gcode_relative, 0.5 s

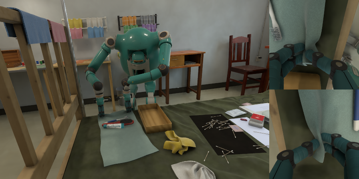R 453 -276 42, 0 -1 -100, 94 34 0, 2, tips 0 2 142, 12 19 145, -12 22 146. L 373 -79 41, 0 0 -100, -94 -33 0, 0, tips 0 -8 141, 12 -26 147, -12 -24 146. Base. Camera 1486 151 597, -94 -14 -32, -12 99 -6

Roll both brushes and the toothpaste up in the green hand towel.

T1 G91 G1 X21.9 Y8.9 Z33.8 A0.0 B0.0 C0.0 S0.0
T2 G91 G1 X24.2 Y9.5 Z36.0
